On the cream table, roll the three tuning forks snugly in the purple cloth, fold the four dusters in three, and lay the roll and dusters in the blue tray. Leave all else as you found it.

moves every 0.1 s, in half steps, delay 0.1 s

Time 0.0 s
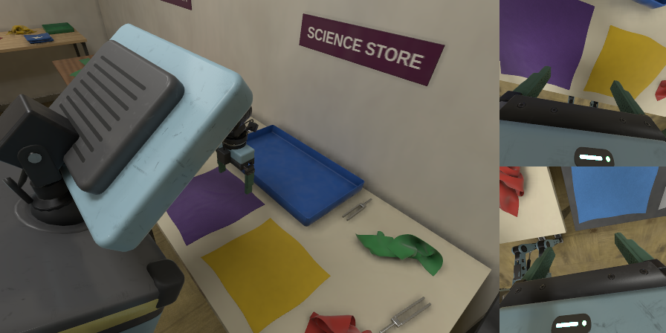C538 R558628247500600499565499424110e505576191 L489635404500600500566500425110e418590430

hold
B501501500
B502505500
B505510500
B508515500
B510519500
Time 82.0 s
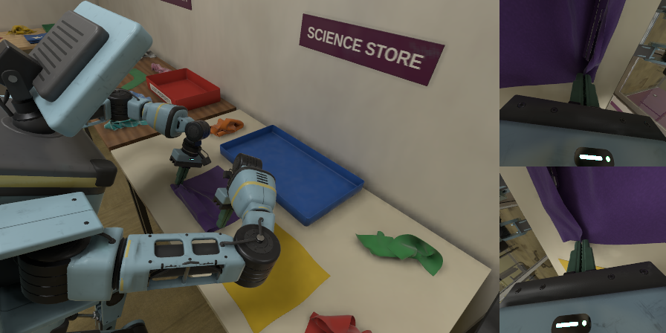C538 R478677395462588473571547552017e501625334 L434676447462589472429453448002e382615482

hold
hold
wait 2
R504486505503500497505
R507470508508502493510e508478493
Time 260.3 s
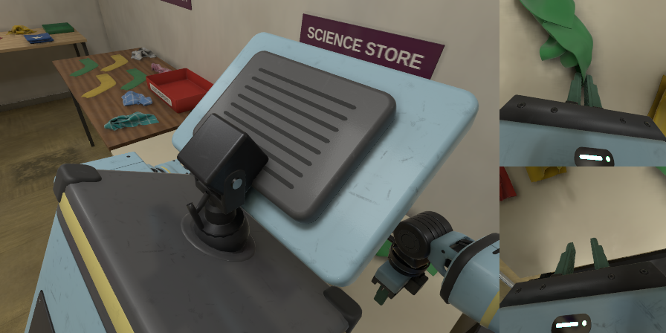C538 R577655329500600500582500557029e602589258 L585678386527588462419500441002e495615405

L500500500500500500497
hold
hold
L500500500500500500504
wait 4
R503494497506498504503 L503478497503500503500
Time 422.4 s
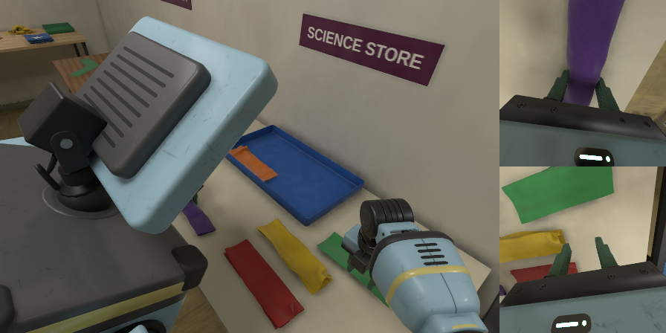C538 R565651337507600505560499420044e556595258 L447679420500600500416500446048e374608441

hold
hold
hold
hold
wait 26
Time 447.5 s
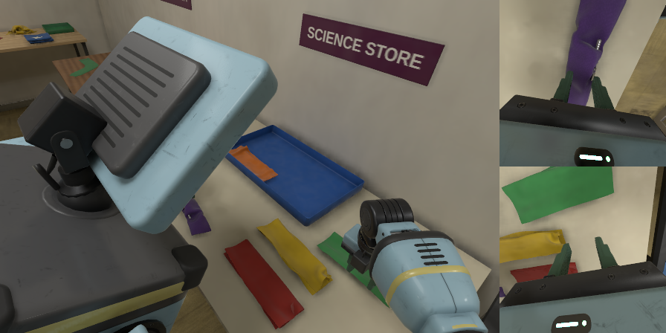C538 R565651337507600505560499420044e556595258 L447670421500600500416500446031e373605441

L500500500500500500506
L500500500500500500506
L500500500500500500506
L500500500500500500506
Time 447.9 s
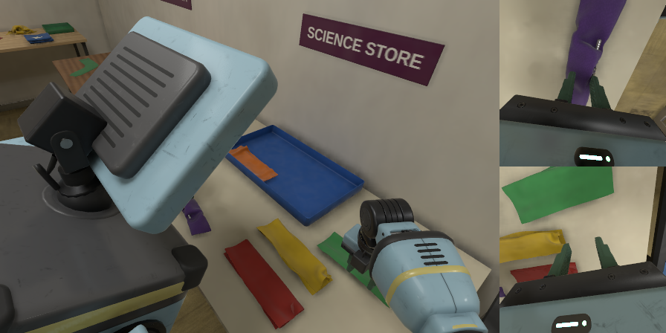C538 R565651337507600505560499420044e556595258 L447670421500600500416500446026e373605441

L500500500500500500506
L500500500500500500506
L500500500500500500506
L500500500500500500506
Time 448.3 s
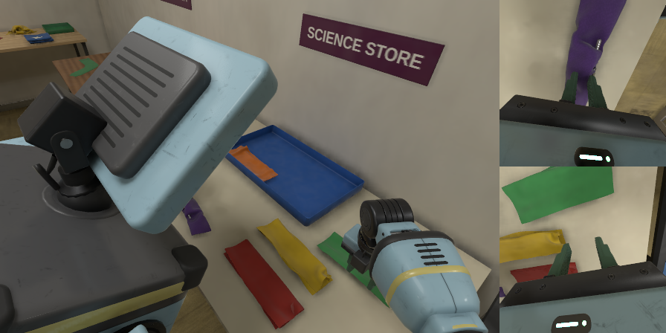C538 R565651337507600505560499420044e556595258 L447670421500600500416500446018e373605441

L500500500500500500506
L500500500500500500506
L500500500500500500506
L500500500500500500506
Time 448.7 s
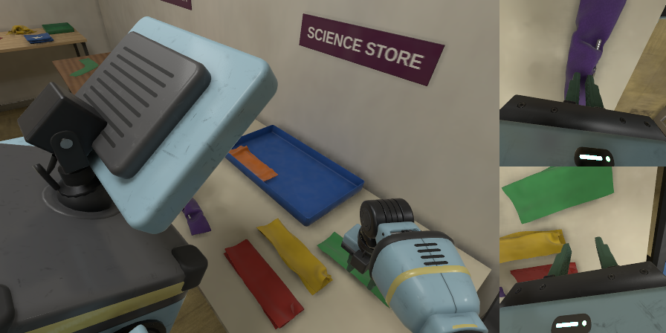C538 R565651337507600505560499420044e556595258 L447670421500600500416500446010e373605441

L500500500500500500506
L500500500500500500506
L500500500500500500506
L500500500500500500506
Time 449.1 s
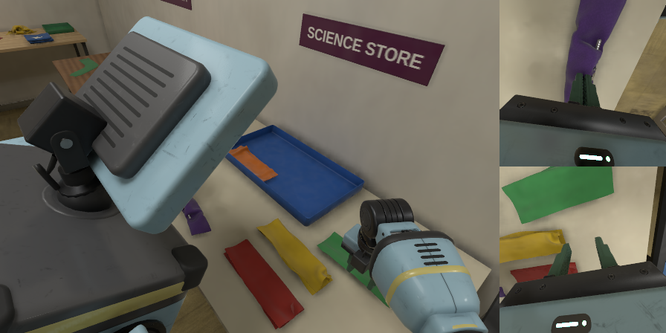C538 R565651337507600505560499420044e556595258 L447670421500600500416500446002e373605441

L500500500500500500506
L500500500500500500490
hold
hold
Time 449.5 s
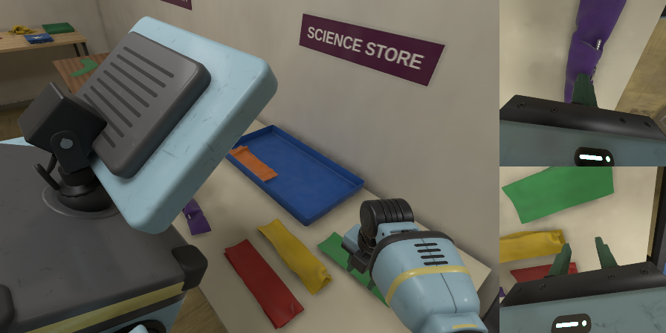C538 R565651337507600505560499420044e556595258 L447670421500600500416500446000e373605441

hold
L512488487497500499510
L525474471492500497518
L539466462489500494500
L544464458489500494509e539486506
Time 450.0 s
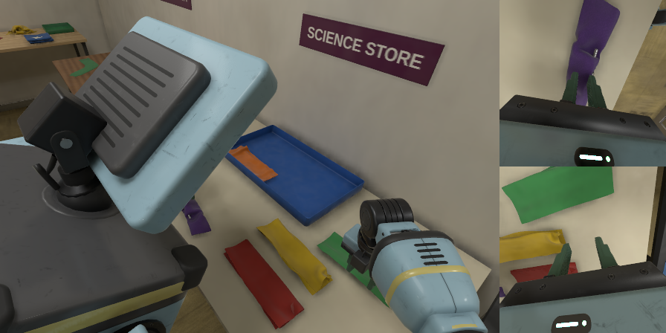C538 R565651337508600505560499420044e556595258 L452666415503600495416499446018e377604441

L545468455491500493500
L545474455491500493505
L546484457492500495500
L546494459494500496504
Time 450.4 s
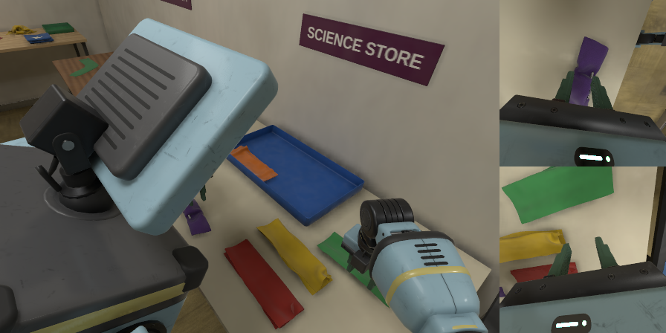C538 R565651337508600505560499420044e556595258 L462660406507599489416500446032e387603443

L547500461495500498500
L546500463497500497504
L539500468497500499500
L530500473e541498495
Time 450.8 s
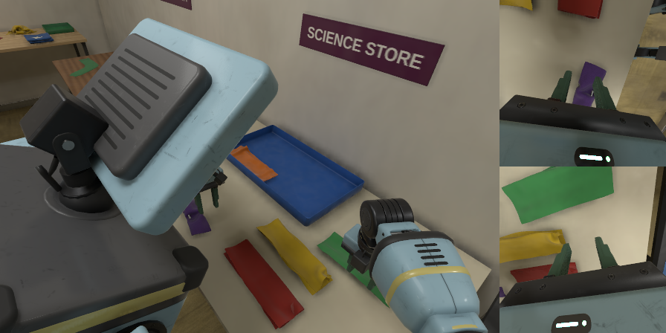C538 R565651337508600505560499420044e556595258 L471660398509599486416500446040e399604442

L518500485e521494498
L507500495499500498500
hold
hold
